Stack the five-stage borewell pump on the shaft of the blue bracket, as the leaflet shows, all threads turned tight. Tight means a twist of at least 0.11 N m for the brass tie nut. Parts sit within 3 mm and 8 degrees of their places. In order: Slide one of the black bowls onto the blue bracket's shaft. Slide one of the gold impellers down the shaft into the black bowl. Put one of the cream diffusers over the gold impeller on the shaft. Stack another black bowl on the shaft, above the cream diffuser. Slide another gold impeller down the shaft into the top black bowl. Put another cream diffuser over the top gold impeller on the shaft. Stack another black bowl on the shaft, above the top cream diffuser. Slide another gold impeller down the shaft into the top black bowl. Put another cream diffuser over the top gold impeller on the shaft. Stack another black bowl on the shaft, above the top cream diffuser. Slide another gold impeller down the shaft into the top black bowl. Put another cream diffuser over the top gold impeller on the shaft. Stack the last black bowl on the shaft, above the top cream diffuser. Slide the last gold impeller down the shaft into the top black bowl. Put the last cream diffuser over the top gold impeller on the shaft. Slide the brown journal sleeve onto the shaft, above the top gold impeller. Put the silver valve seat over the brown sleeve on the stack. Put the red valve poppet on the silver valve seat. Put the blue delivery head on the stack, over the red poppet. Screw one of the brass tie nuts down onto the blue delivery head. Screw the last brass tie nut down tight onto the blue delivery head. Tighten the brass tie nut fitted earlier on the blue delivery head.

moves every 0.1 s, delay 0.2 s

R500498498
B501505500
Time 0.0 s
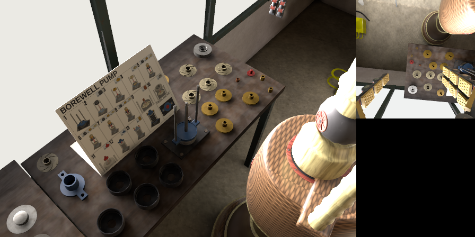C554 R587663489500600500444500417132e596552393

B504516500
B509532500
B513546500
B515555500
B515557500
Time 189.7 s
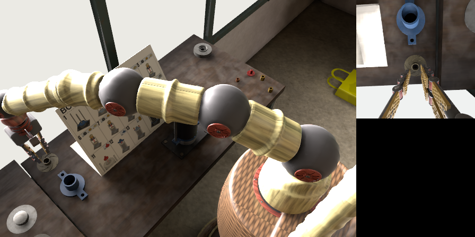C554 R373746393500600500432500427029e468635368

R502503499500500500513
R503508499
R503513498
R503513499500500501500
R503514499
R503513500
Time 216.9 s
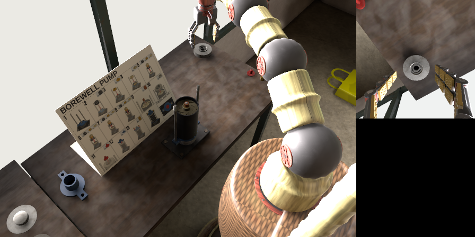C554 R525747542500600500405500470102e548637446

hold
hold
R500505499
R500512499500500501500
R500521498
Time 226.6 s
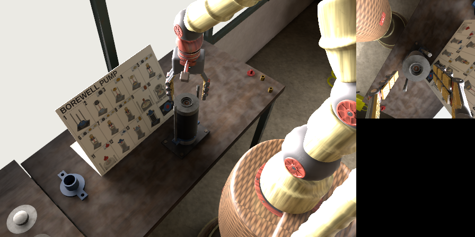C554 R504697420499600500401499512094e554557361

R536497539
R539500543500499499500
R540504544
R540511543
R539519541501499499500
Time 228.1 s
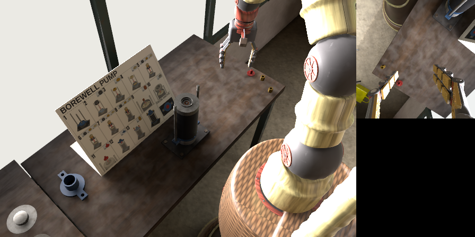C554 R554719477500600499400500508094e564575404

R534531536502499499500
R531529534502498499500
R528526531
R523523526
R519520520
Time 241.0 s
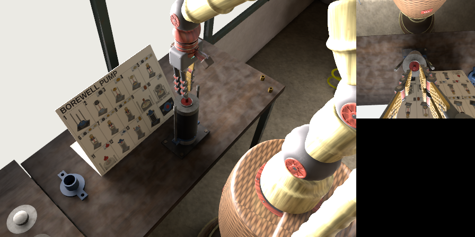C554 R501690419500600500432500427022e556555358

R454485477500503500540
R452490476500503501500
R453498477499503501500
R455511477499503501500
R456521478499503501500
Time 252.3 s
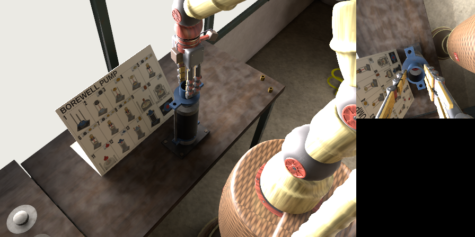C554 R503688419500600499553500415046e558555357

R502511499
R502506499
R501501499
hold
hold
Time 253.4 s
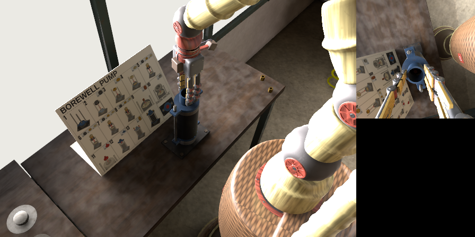C554 R503696419499600500554500416046e555557361

R501498500
R501492500
R501485500
R503474500
R507469502
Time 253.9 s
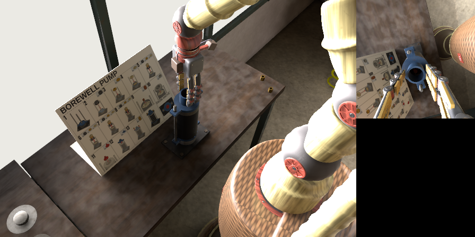C554 R503695419499600499554500416056e555556361

R512469506
R519476511
R528486517
R536493523500499499500
R543498526500498499500
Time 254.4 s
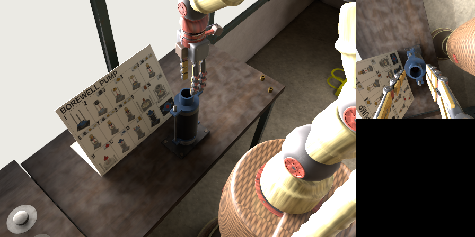C554 R507683422499600500554500416056e561553355

R547500528500498499500
R548507528500498499500
R547514527
R543523526501498499500
R540529525501498499500
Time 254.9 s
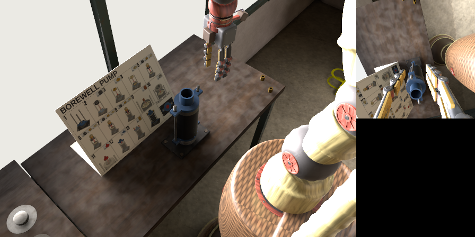C554 R527682435499600499556500417056e564553358

R539533523501498499500
R539535522501498499500
R539535522
R539535523501498499500
R538535523501498499500
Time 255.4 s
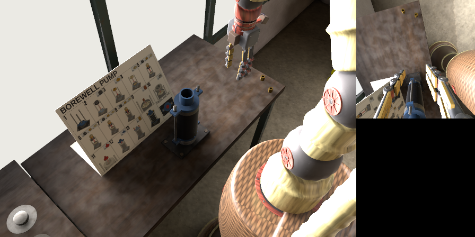C554 R547697448499600499559500419056e565558372

R538535523501498499500
R538535522501498499500
R539535522
R539535522502498499500
R538535522
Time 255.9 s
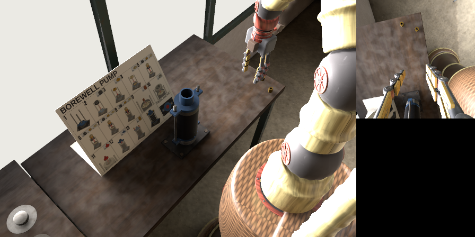C554 R566715460499600498562499421056e570568391

R537534522501498499500
R536533522501498499500
R533530520
R529527517502499499500
R522522512501499499500
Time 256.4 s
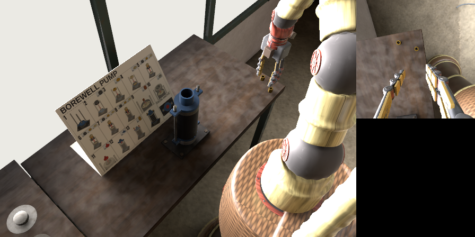C554 R585733472499600499564500423056e579581408

R516519508501499499500
R509514505
R505510502
R502504501
R500501499
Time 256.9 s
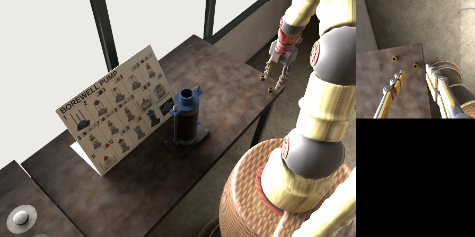C554 R596744479500600499565500424056e585591417

hold
hold
hold
hold
hold
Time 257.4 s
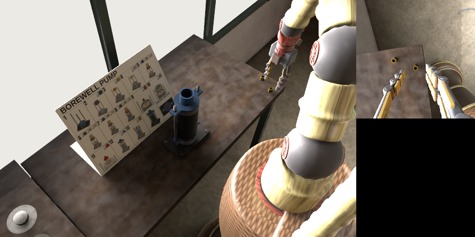C554 R596746479500600500565500424056e586592418

hold
R499498498
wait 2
R501498499
hold
R501502499500500500478
R501508499
R501515500500501501500
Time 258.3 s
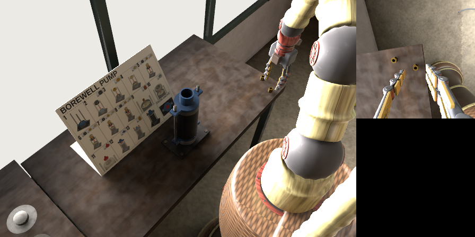C554 R596746479500600500565500424056e586592418

R501520500
R500520500
R500515499501501500500
R500508498
hold
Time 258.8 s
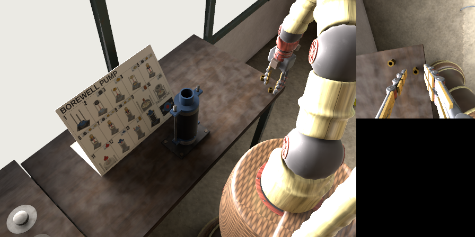C554 R596754479499600499564500424043e587597422

hold
hold
R500498499500500500465
hold
hold
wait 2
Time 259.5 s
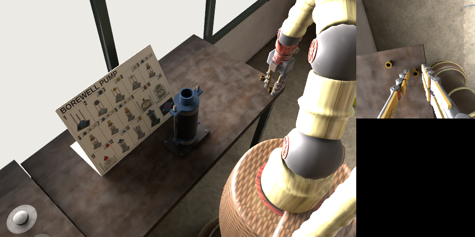C554 R596756479499600500564500423034e587599422

hold
hold
hold
hold
hold
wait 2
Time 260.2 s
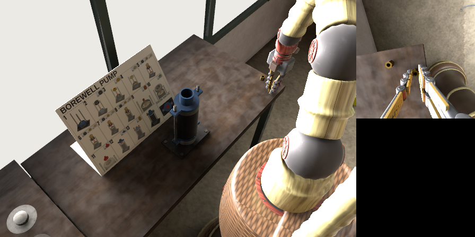C554 R596756479499600500564500423017e587599422

hold
hold
R500495499
R500488499
R500478499500498500500
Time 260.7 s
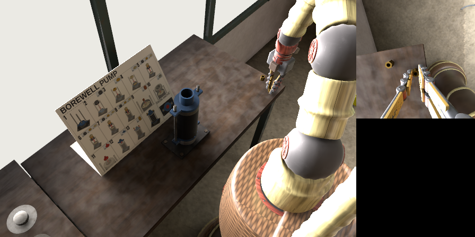C554 R596756479499600500564500423016e587599422

R499467498500496500500
R496460496500494500500
R493458494500492500500
R488459490499490500500
R483459487499489500500
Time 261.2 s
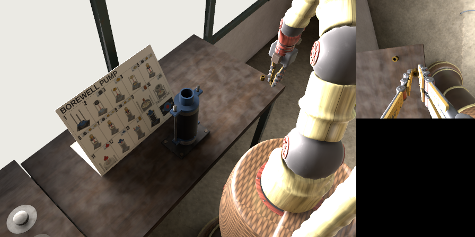C554 R595743479499600501568501427016e586591417

R477460484500489500500
R472464481500489500500e484478472
R469468477499489501500
R465471475499488501500
R462471474499487501500
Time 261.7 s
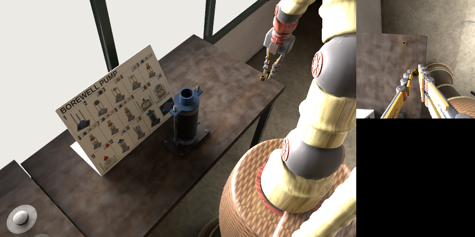C554 R586726473500600501580501440016e579577403

R460471472499487500500
R459471470499487501500
R458471470499487501500
R458471470499486501500
R458471471499486501500
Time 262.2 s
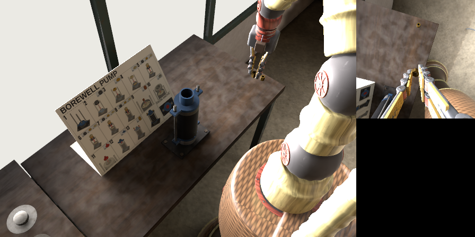C554 R565710458500600501592500460016e570566387

R458470471499487501500
R458471471499487501500
R458471471499486501500
R458472471499486501500
R457473471499487501500
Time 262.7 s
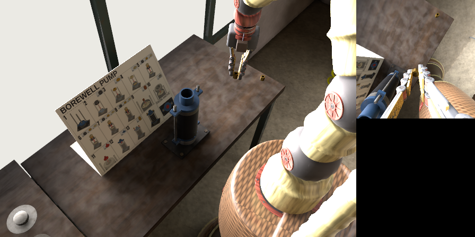C554 R544696443500600500599500483016e565558369

R456477469499487501500
R455480469499486501500
R454484469499486501500
R453489469499487501500
R454493469499487501500
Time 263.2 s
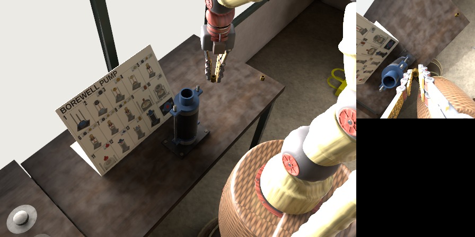C554 R522685428501600501600499507016e564554355

R457496470499488501500
R461498473499489502500
R467499477499491502500
R473500482499492501500
R480500487499494501500
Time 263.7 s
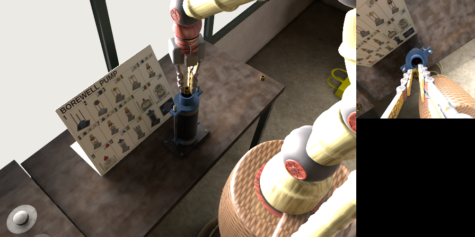C554 R501683414500600500596499527016e561554352

R487501492
R494501496
hold
hold
R501499500
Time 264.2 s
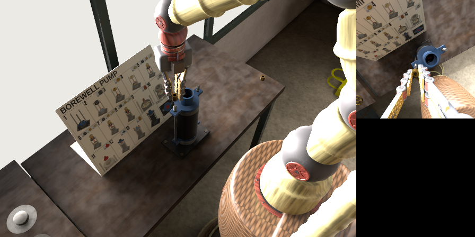C554 R493683409500600499594500533016e558554352

hold
hold
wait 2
R502498501
hold
hold
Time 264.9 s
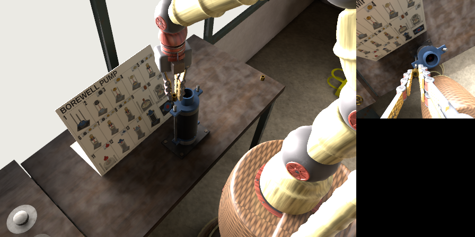C554 R493684409500600499594501533016e558554353

hold
R502505500
R502511500
R502517500
R501518500
R502517500
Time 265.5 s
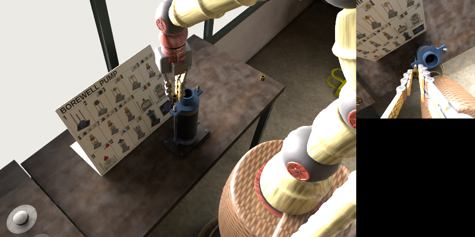C554 R493685409500600499594500533016e557555354

R502514499
R502511500
R501510499
R501508500
R501506500
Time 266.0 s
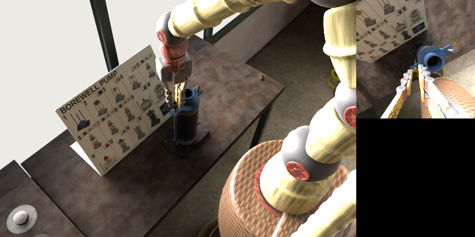C554 R493694409500600499594500533016e553557357

hold
hold
R501500500500522500500
R501500500500544500500
R501500500500557500500
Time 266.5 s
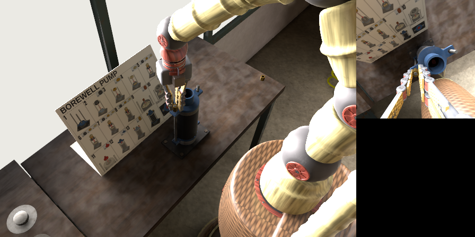C554 R493697409500600499594501533016e552558358

R501500499500558500500
R501500499500559500500
R501500499500559500500
R501500499500559500500
R501500499500558500500
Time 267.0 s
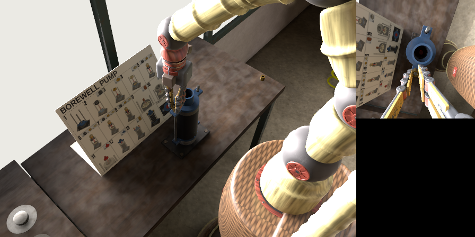C554 R493697409499600500586500448016e552558358

R501500500500558500500
R500500500500558500500
R500500500500559500500
R500500500500559500500
R500500500500559501500
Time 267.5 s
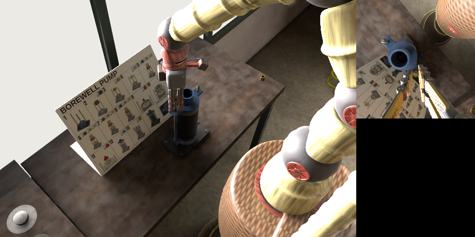C554 R493697409499600500503500400016e552557358

R500500500500558501500
R500500500500558501500
R500500500500559500500
R500500500500559500500
R500500501500559501500
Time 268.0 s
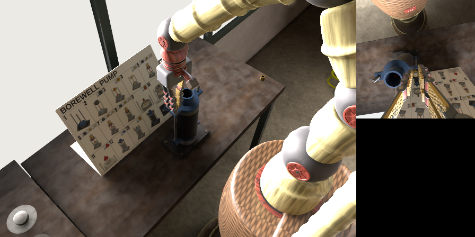C554 R493697409500600500417500444016e552557358

R501500501500558501500
R501500501500558501500
R501500501500559500500
R501500501500559500500
R501500501500559500500
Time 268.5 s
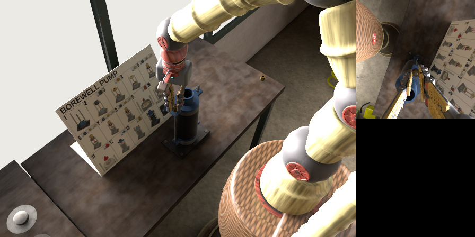C554 R493697409500600500409500540016e552557358

R501500501501558500500
R501500501501558500500
R501500501500555500500
R502500500500537501500
hold
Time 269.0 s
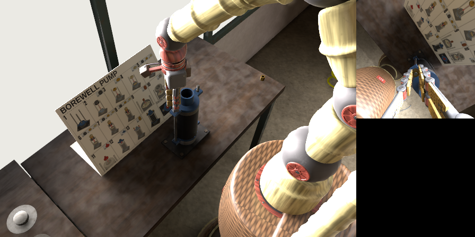C554 R493697409500600500485500599016e552558358

hold
R501500500
hold
R501500500500500500510
R501500500500501500508
hold
R501500500500500500500
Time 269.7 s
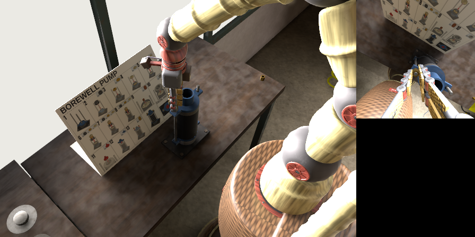C554 R493697409500600500518500598016e552557358

hold
hold
R502498500500488500500
R502498500500467500500
R502498500500450501500
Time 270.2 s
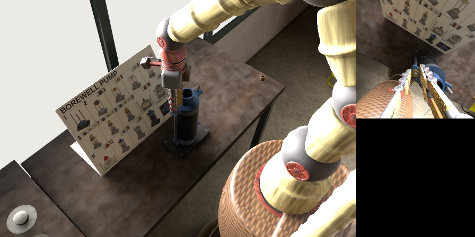C554 R493698409500600500517500599024e552558358

R501498500500443501500
R501499500500442500500
R501499500500442500500
R501499500500442500500
R502498500500442500500
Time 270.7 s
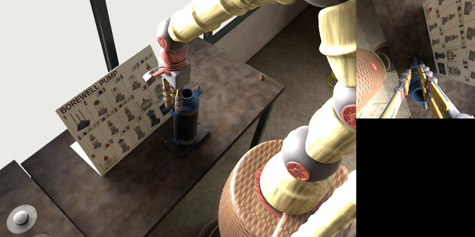C554 R493698409500600500435500576024e552557358

R502498500500442500500
R501499500500442500500
R501499500500442500500
R501499500500442500500
R501498499500442500500
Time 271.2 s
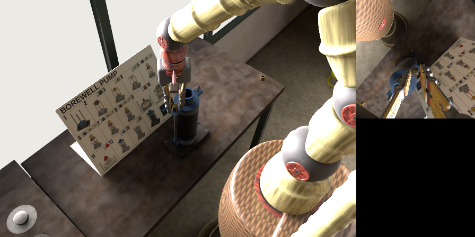C554 R493698409500600500401500485024e552557358

R501498499500442500500
R501499500500442500500
R502499500500442500500
R502499500500443500500
R501498500500443500500
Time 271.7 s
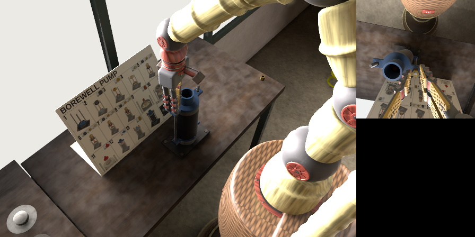C554 R493698409500600500460500408024e552557358

R501499500500442500500
R501499500500442500500
R501499500500442500500
R501498500500442500500
R501498500500442500500
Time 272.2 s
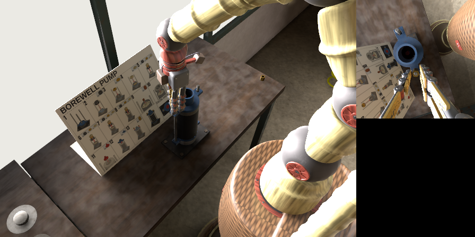C554 R493698409500600500556500417024e552557358

R502498500500442500500
R502499500500442501500
R501499500500442501500
R501499499500455500500
R501498500500476500500
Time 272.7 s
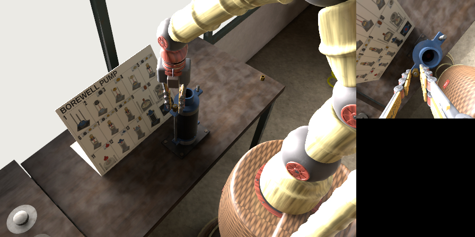C554 R493698409499600500600501503024e552557358

R501499500500493500500
hold
hold
R502498500500500500476
hold
hold
